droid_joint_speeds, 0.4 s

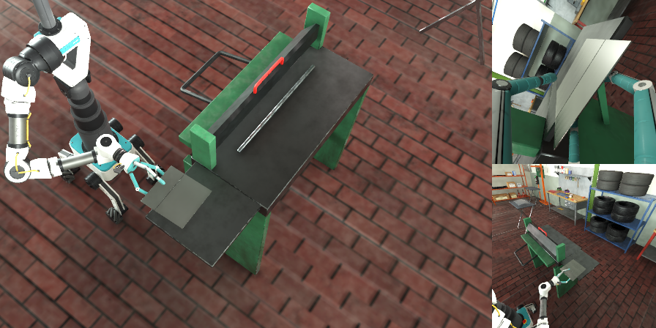R joints 27 43 -64 113 -44 -56 -90, 657 -124 915, 99 8 -14, -14 -1 -99, 67, tips 0 -40 199, 35 21 199, -35 20 199. Torso joints 328. Base. Camera 1444 -663 2746, -28 40 -87, 77 63 4

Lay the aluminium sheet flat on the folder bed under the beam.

[0.00, 0.00, 0.00, 0.00, 0.00, 0.00, 0.00, 0.73, 0.000, 0.083, -0.016, 0.000, 0.000, 0.000, 0.000, 0.000, 0.000, 0.000, 0.000, 0.000, 0.000]
